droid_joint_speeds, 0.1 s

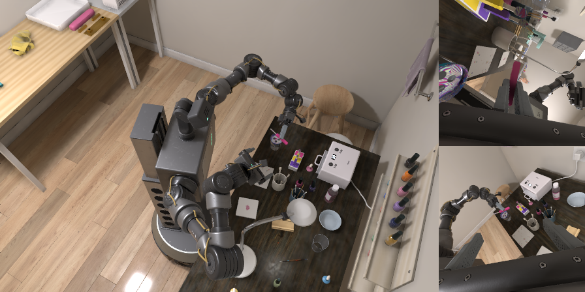R joints 125 45 -57 138 -67 19 -7, 367 -98 449, 41 69 -60, 68 -66 -31, 110. L joints 76 64 -82 101 -44 55 -32, 460 246 160, -19 -93 -32, 14 -35 93, 11. Torso joints 605. Base. Camera 347 -784 1583, -11 54 -83, 98 18 -2

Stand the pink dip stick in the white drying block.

[0.00, 0.01, 0.00, 0.00, 0.00, 0.00, -0.01, 0.00, 0.08, -0.22, 0.02, -0.38, -0.49, 0.06, 1.01, 1.00, 0.000, 0.000, 0.000, 0.00]
